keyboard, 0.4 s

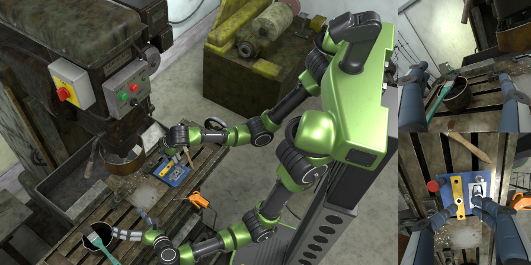R -120 1273 896, 3 100 -3, 81 -4 -58, 24, tips 0 -21 145, 12 20 146, -12 20 147. L -257 1202 575, -88 0 48, 43 44 79, 126, tips 0 75 145, 12 -74 147, -12 -74 147. Base. Camera 1355, 1 77 64, 100 -1 0

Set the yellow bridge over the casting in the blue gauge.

R> a3 r2 w2 x1
